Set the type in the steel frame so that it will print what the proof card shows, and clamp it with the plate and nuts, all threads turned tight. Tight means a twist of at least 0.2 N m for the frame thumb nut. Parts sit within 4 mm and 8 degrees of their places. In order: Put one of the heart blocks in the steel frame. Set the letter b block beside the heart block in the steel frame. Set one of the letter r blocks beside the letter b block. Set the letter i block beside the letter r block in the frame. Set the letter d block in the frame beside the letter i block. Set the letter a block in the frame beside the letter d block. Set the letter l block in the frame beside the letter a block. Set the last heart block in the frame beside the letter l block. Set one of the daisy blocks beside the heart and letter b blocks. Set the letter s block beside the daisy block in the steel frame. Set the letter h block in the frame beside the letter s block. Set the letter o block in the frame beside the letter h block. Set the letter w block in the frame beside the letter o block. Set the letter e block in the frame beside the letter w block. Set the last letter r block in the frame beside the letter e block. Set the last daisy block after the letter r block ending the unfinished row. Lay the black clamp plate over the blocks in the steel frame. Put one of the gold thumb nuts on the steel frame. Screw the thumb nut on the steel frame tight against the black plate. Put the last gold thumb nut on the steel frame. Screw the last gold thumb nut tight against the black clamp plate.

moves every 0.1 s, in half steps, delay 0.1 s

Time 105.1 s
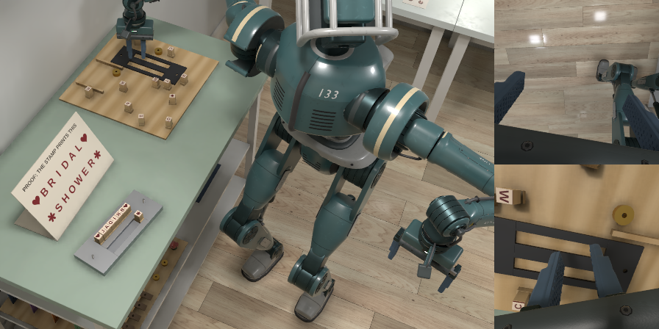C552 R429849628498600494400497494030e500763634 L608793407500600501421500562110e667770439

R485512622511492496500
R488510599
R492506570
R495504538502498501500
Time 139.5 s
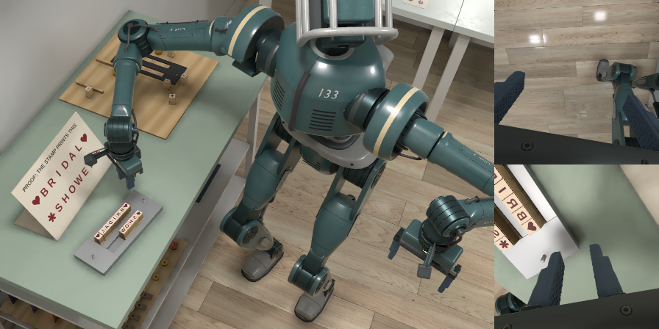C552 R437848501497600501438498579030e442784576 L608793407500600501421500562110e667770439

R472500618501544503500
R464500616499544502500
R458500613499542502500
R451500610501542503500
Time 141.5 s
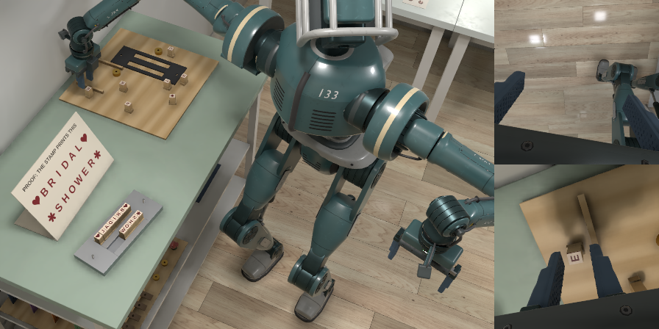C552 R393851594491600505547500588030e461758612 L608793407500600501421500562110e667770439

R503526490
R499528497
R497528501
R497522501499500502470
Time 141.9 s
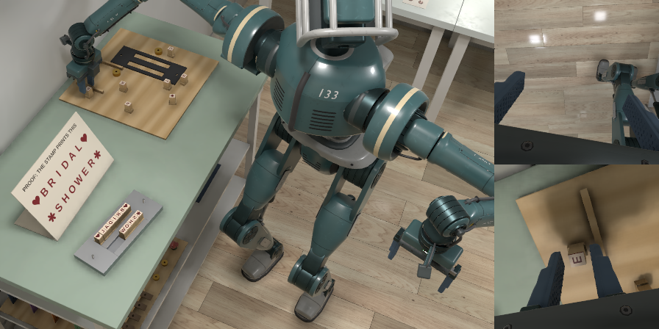C552 R394856593492600505547499588030e459760611 L608793407501600501421500562110e667770439

R500512500
R500504500500500500500
hold
R500496500
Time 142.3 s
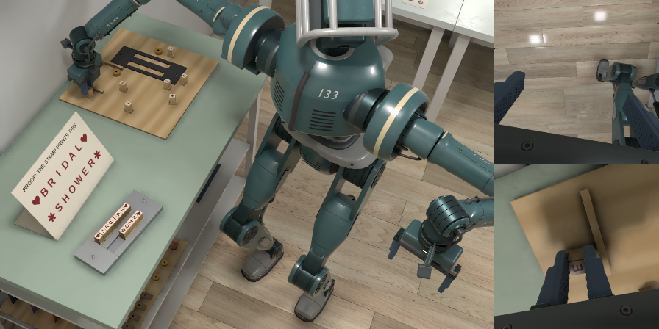C552 R394859593491599505547500588017e458761610 L608793407500600501421500562110e667770439

R500478500
R502454496
R513436482500498500500
R527434464500494500500e527472522
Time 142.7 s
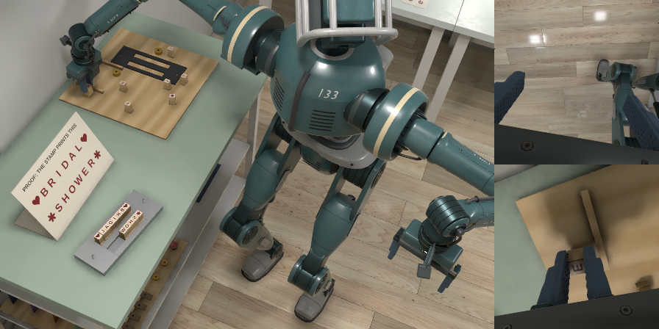C552 R394854593491599505547500588017e460759611 L608793407501600501421500562110e667770439

R548454437500486500500e524476519
R565478412502476501500e516486513
R575494397502466501500
R576498395502458501500
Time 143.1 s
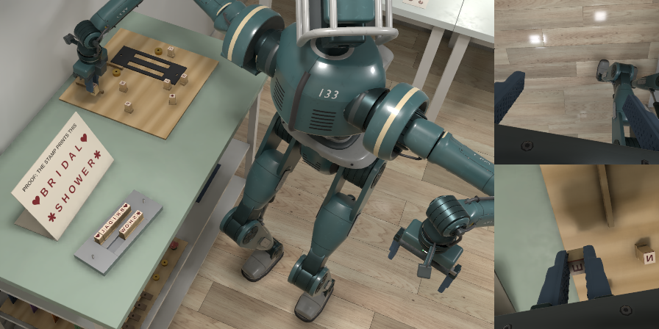C552 R403844580490599505537499593017e465754615 L608793407501600501421500562110e667770439

R576500393502456501500
R575502392504456502500
R569502389504456502500
R561502388504456502500
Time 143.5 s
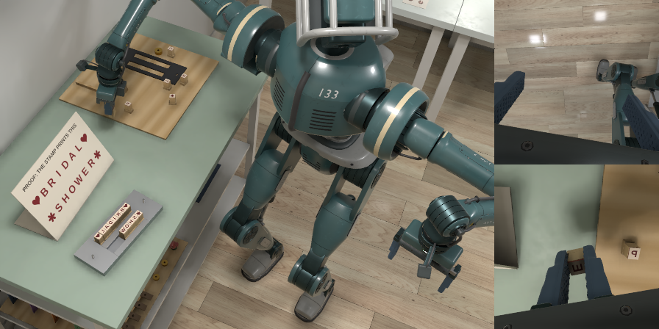C552 R420844557487599503507498600017e462755613 L608793407501600501421500562110e667770439

R552500383502456501500
R546500378504454502500
R536500375504454502500
R529502371504456502500
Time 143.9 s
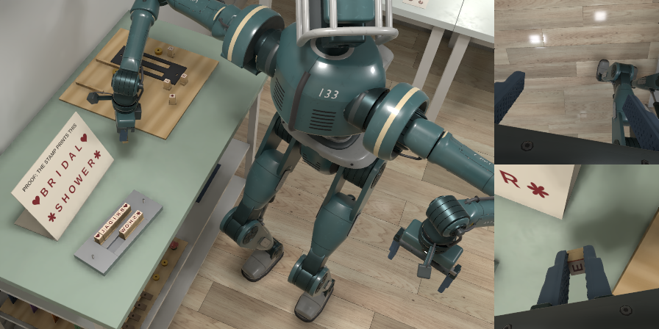C552 R431844532485599501474495596017e453767603 L608793407501600501421500562110e667770439

R518500370504456502500e457568391
R511500371506456501500e464556381
R503498369506456501500e474546375
R499502369505456503500e484534376
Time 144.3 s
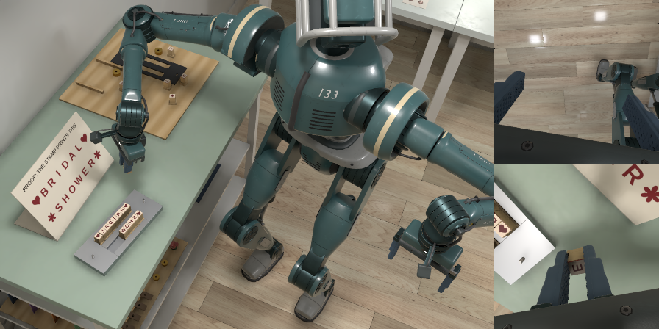C552 R436844504484599499444491582017e443782580 L608793407501600501421500562110e667770439

R494500369504458502500e494524374
R493500371504460502500
R494504374504468502500
R495510381502478501500
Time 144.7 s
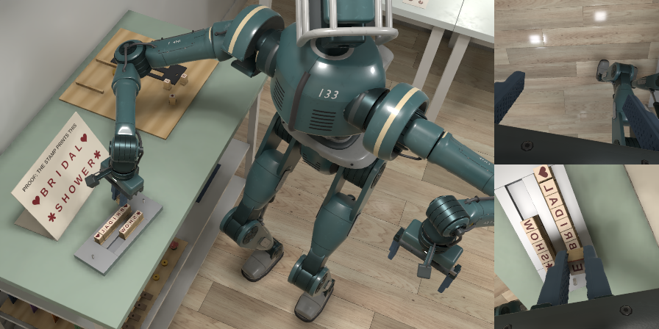C552 R436844476484599499421488561017e442788553 L608793407501600501421500562110e667770439

R498530416500488500500
R501546458
R502548487
R502538501
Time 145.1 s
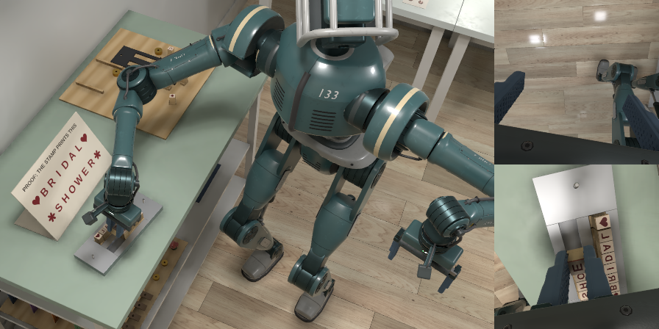C552 R436849458484599499415487551017e446791535 L608793407501600501421500562110e667770439

R500522504
hold
hold
hold
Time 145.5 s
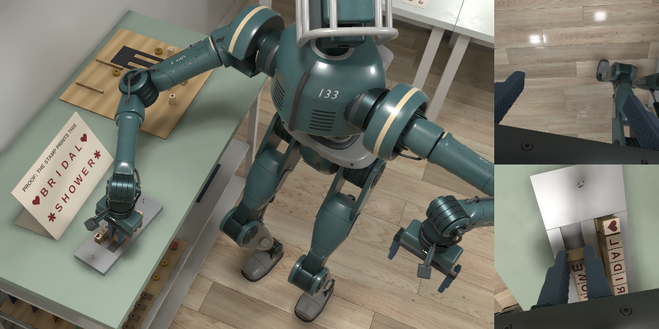C552 R436855458484599498415487552017e447793535 L608793407501600501421500562110e667770439

hold
R502504501
R503508504
R503510504
R501510503
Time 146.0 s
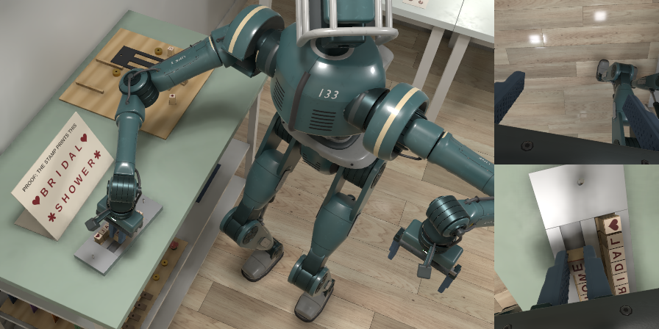C552 R436856459484599498415487552017e447793535 L608793407500600501421500562110e667770439

R500508500
R503504499
R503502499497500496500
R500502500493500487500
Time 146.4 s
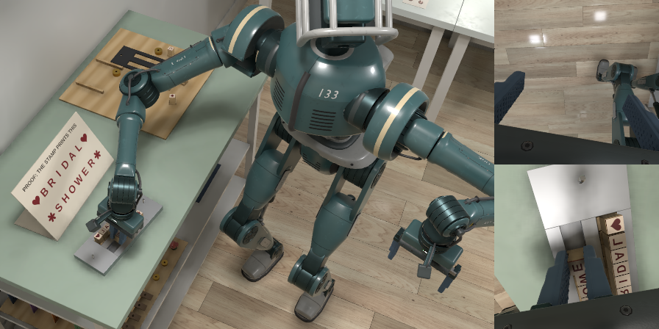C552 R437857459484599498415487552017e447794535 L608793407501600501421500562110e667770439

R499506502490500484500
R500508504491500487500
R500508504496500491500
R501508503497500496500
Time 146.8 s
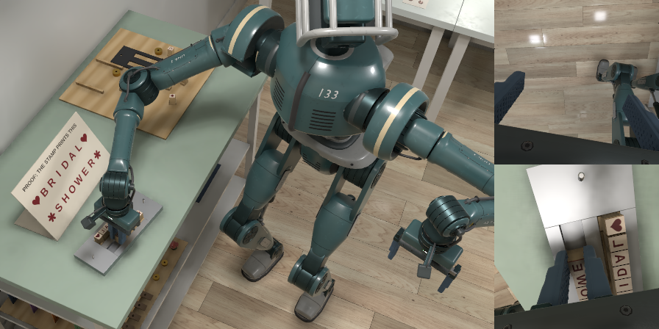C552 R436858459494599492415499552017e446795539 L608793407500600501421500562110e667770439

R500506500
hold
hold
R500500500
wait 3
R500500500500500500513
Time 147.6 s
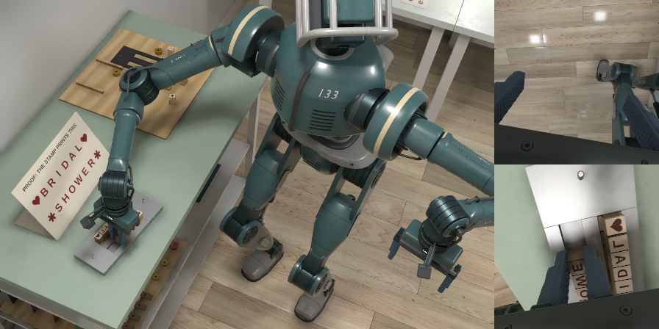C552 R436859460494599491415500552017e446795539 L608793407501600501421500562110e667770439

hold
hold
hold
R500492500
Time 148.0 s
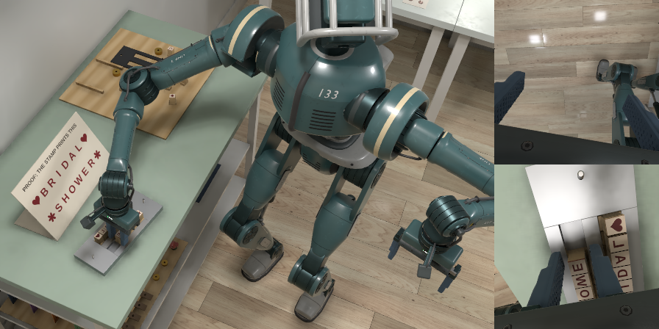C552 R436859460495599491415500552030e446795539 L608793407501600501421500562110e667770439

R502474501
R504456513500498500500
R510450543500496500500
R516458575500490500500
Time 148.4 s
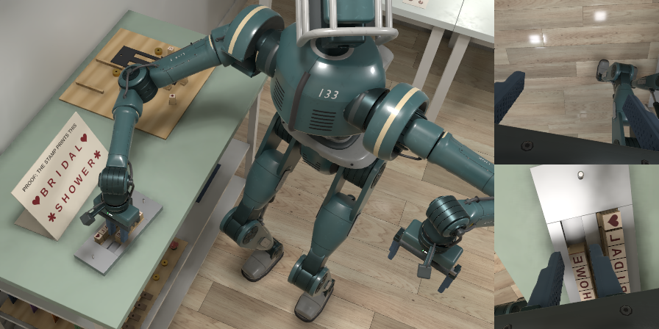C552 R437854460495599491414500552030e445794541 L608793407501600501421500562110e667770439

R523478606502478501500
R527494624504466500500
R531500630504460500500
R531502630502456501500
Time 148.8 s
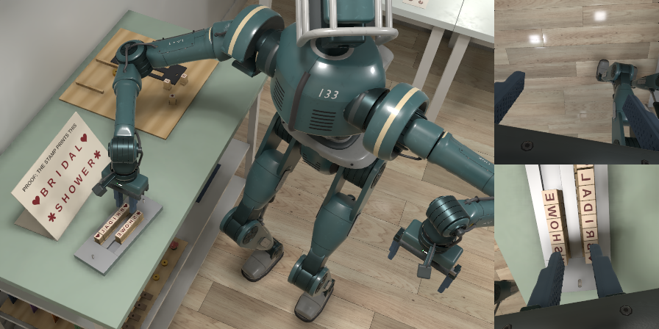C552 R441848481495599491408498539030e442789562 L608793407500600501421500562110e667770439

R531502630502454501500
R531502630504452500500
R531502630504452500500
R531502630504454500500
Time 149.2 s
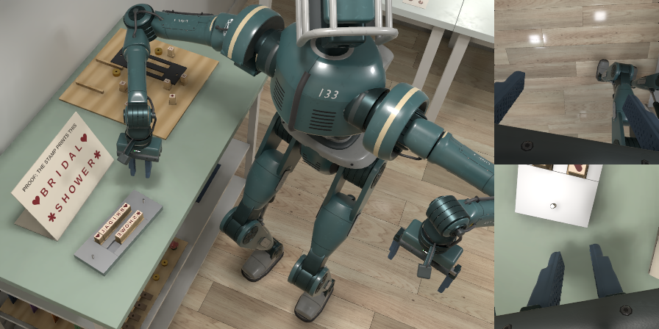C552 R447848508496599491400497506030e445779588 L608793407500600501421500562110e667770439

R531500630504454500500
R530500627504454500500
R530500627504454500500e575406574
R530500627504454500500e581406561
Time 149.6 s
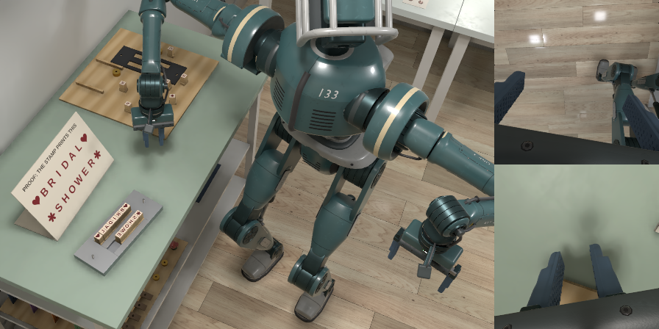C552 R453848536498600493404496472030e457761609 L608793407500600501421500562110e667770439

R528500626504456500500
R527500628504456500500
R527502628504454500500
R528504626504454500500
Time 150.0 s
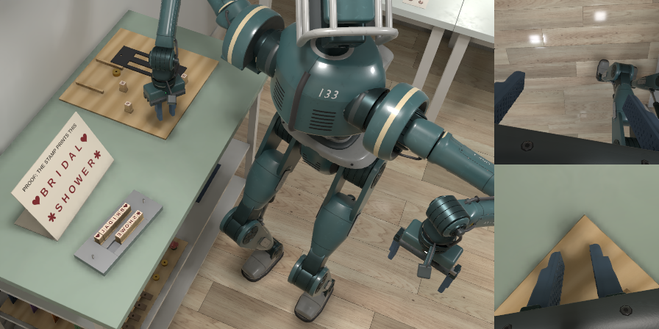C552 R459848564499600495419497442030e475741619 L608793407501600501421500562110e667770439

R526508630506454501500e549436491
R525510627504458500500e532450485
R526512625504466500500e514460480
R524510613504476502500e499472479
